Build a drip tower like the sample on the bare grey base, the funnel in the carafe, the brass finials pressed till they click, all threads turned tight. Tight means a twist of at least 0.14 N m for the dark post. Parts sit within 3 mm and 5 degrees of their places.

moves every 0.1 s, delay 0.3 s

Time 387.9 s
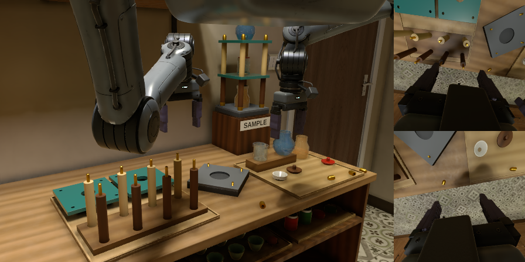C516 R569569479500600500585500553094e635472468 L488559462500600500585500553094e469534379

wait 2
Le494499502
hold
L497499499500499500460e493499501
L492497497500497500460e501502496
L480499494500493500460e511505487
L465509488500488500500e504507480
L453517484500484500500e493508477
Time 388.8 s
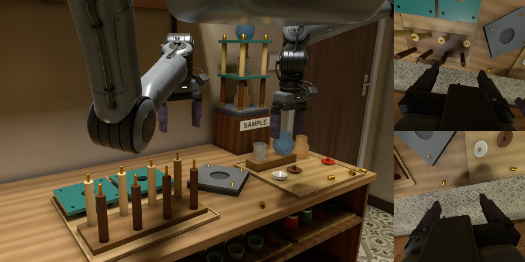C516 R569569479500600500585500553094e635472468 L488559462500600500584500554094e468534379

L447520483500482500470e488507477
L446520483500480500500e486505478
L446520482500478501500e486504480
L446520482500478501500
L446520482500477500500
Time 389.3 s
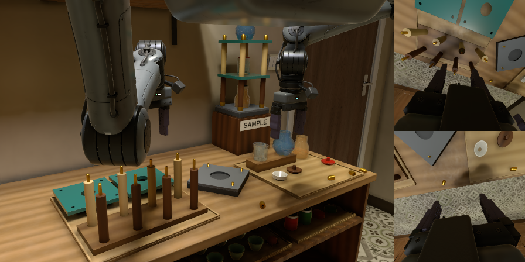C516 R569569479500600500585500553094e635472468 L465566455501600500566500575054e465537367

L446520483500477500500
L446521482500478501500
L446521482500478501500
L446520482500479500500
L447519483500480500500
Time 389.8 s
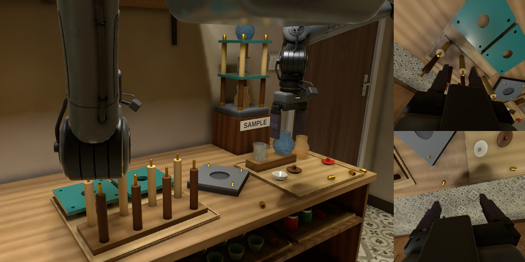C516 R569569479500600500585500553094e636472468 L434577445501600500528500596050e460539360

L449519484500482501500
L456518486500486501500
L470516491500491501500
L485512496500496500500
L495506499500499500500
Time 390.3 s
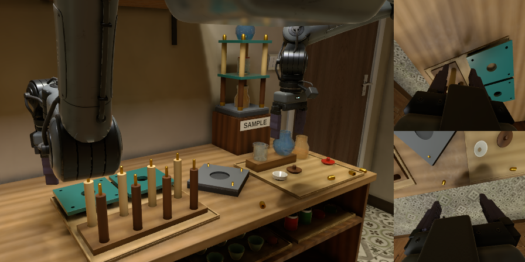C516 R569569479500600500585500553094e636472468 L405588436500600500491500600050e456538362

hold
hold
R497492499500500500482
R491484498
R477485495 L500500500
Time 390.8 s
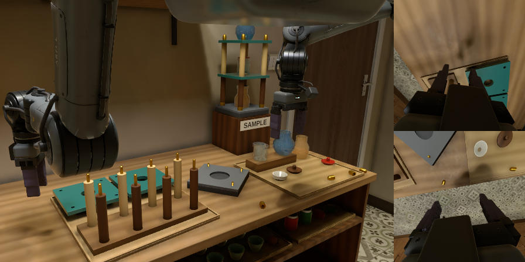C516 R569569479500600500585500553094e635472468 L399592434500600500485500599050e455537364

R463490491e472525519
R458494490e464517527
R461495492e461505529
R462496492e458497530
R459496490e453496529
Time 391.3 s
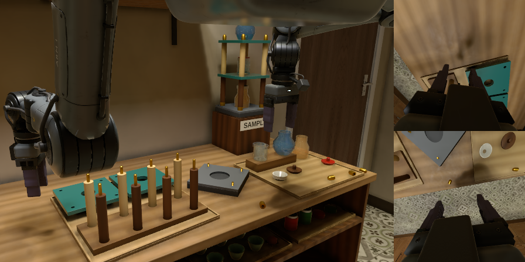C516 R557563476500600500585500553076e625479475 L399592434500600500485500599050e455537363

R461496491e455495524
R470497493e465495517
R482498496e478497509
R493499498
hold
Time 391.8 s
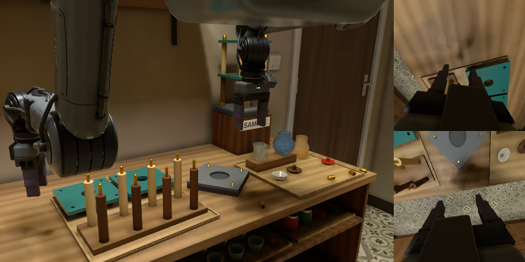C516 R535560472500600500585500553076e602477489 L399592434500600500485500599050e455537364

hold
hold
R499500500
R496500499500499501500
R490501499501497503500
R483503498502494506500
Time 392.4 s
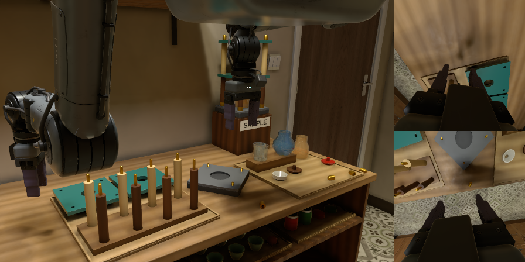C516 R532560471500600500585500553076e600477490 L399592434500600500485500599050e455537364

R475503498503492508500e496512498
R468502497504490510500e494518496
R462502496505489512500e494519495
R457500496506488513500e494520495
R453498497508488514500e493524493
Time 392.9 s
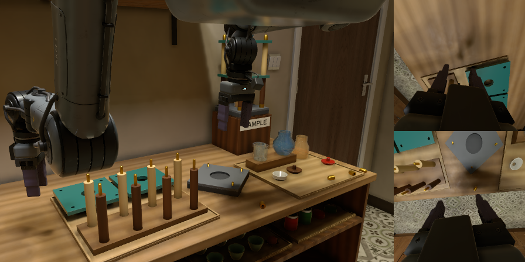C516 R523561470490599503579506561076e597482490 L399592434500600500485500599050e455537364

R451495498510489515500e493527490
R451492499512491515500e494530487
R453490503513493515500e496532482
R458488507514496513500e496533479
R466488512516499509500e496535476
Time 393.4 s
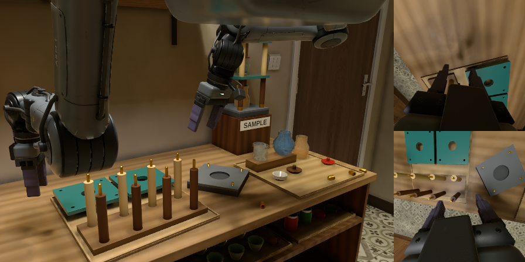C516 R495560469461591515559513580076e592496485 L399592434500600500485500599050e455537364

R475489516516502506500e497535471
R487492520515506501500e500535468
R500498524513509496500e501534464
R508500524509511493500e501533461
R509496521504511495500e497531458
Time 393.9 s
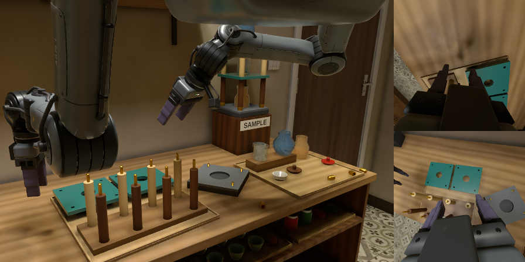C516 R479554477450578538558497581076e590515471 L399592434500600500485500599050e455537364

R507491519498511498500e494529456
R513493521495512499500e492525453
R525502521493512498500e494520454
R537513519491513496500e496517453
R546521514489513494500e497512452
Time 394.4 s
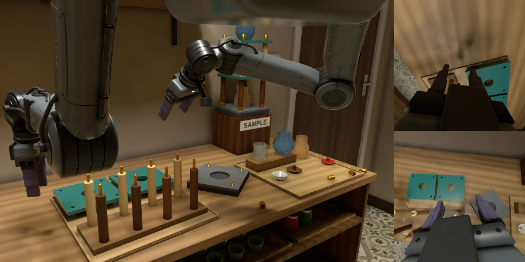C516 R484552488466580549573490568076e586532445 L399592434500600500485500599050e455537364

R553528506487512493500e499508453
R558532499486511493500e500505454
R560534492485511493500e501502457
R559534486485510494500e501499461
R556531481486508494500
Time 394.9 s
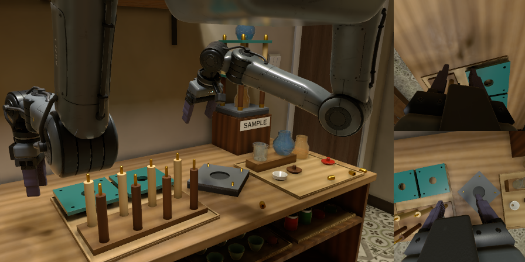C516 R507563494482591536584495553076e583539417 L399592434500600500485500599050e455537364

R552528477487507495500
R546524477489507496500e502496473
R538520478490506496500e504496480
R530514481492504497500e502496484
R521510485494503498500
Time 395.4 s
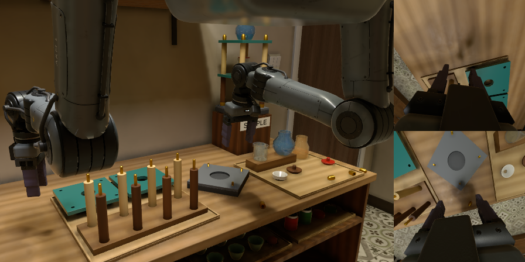C516 R537580483496599512592499540076e582538396 L399592434500600500485500599050e455537364

R513506491
R506502497499501499500
hold
R500500500
hold
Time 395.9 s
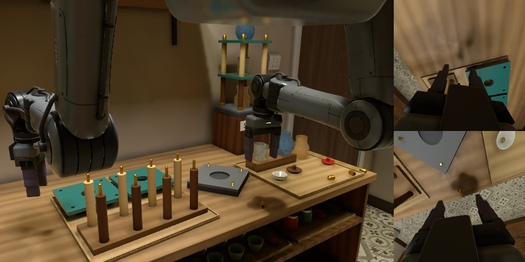C516 R550586475500600501594500534076e582536390 L399592434500600500485500599050e455537364

hold
B501496500
B504487500
B509476500
B512465500
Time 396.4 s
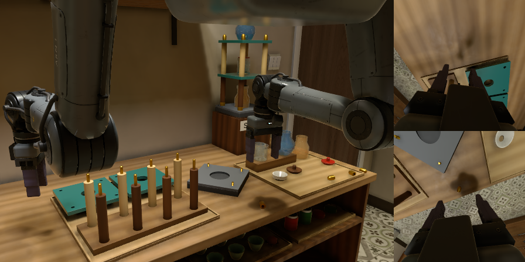C516 R550586475500600500594500534076e583536391 L399592434500600500485500599050e455537364

B515455500
B518448500
B520444500
B520441500
B520441500
